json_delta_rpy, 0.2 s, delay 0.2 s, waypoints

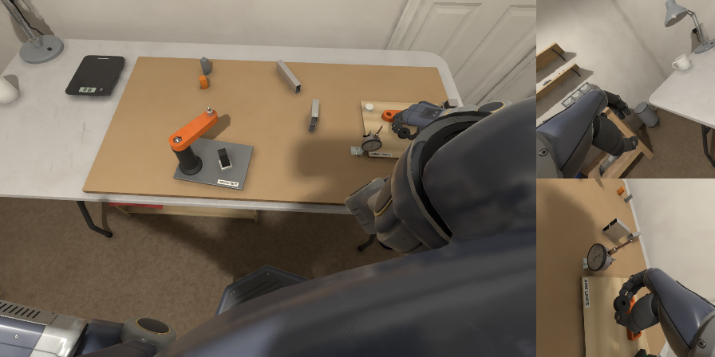R 314 -603 100, 16 -26 -95, 94 33 6, 28, tips 15 26 124, 24 68 125, 6 68 125, -10 43 56, -22 42 51. L 470 485 232, 42 29 -86, -70 -50 -51, 40, tips 15 -19 125, 24 -74 125, 6 -74 126, -10 -40 66, -21 -39 59. Base. Head -27 63. Camera 88 -30 708, 40 -21 -89, -46 -89 0

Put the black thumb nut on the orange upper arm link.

{"right": {"position": {"x": 65.2, "y": 60.7, "z": 92.8}, "rotation": {"roll": -10.5, "pitch": -6.5, "yaw": 11.8}, "grip": 0.13, "thumb": {"thumb_x": -0.1, "thumb_y": 5.0, "thumb_z": -1.0}, "index": {"index_x": -1.1, "index_y": -2.1, "index_z": 0.1}, "middle": {"middle_x": -0.1, "middle_y": -2.1, "middle_z": -1.0}, "ring": {"ring_x": 0.2, "ring_y": -1.2, "ring_z": 3.5}, "little": {"little_x": 0.5, "little_y": -1.2, "little_z": 3.1}}, "left": {"position": {"x": 0.1, "y": 0.3, "z": -0.2}, "rotation": {"roll": 0.2, "pitch": 0.0, "yaw": -0.4}, "thumb": {"thumb_x": 0.1, "thumb_y": -0.6, "thumb_z": 0.1}, "index": {"index_x": 0.0, "index_y": -0.1, "index_z": 0.0}, "middle": {"middle_x": 0.0, "middle_y": -0.1, "middle_z": 0.0}, "ring": {"ring_x": -0.1, "ring_y": -0.2, "ring_z": -0.4}, "little": {"little_x": -0.5, "little_y": 0.1, "little_z": -0.5}}, "base": {"forward": 0.3, "left": -0.2, "turn_left": 0.0}}
